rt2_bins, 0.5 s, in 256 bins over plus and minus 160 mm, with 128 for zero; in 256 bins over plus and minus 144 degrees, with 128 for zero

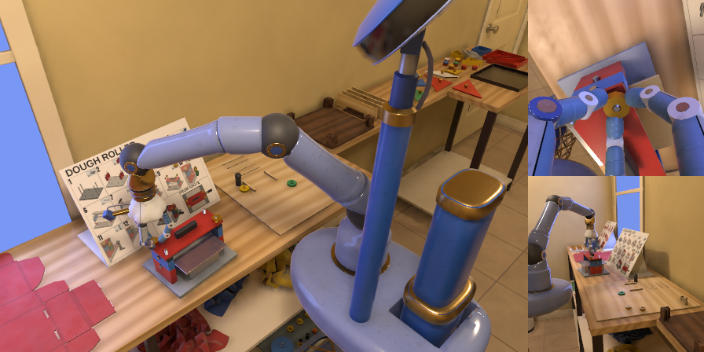R 406 431 132, 0 0 -100, 67 -74 0, 20, tips 0 -17 146, 16 9 146, -16 8 146. Base. Camera -398 739 909, 62 -53 -58, -65 -76 -1

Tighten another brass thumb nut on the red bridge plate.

0 129 129 128 128 129 76 246 128 128 128 128 128 128 128 128 128 128 128 128
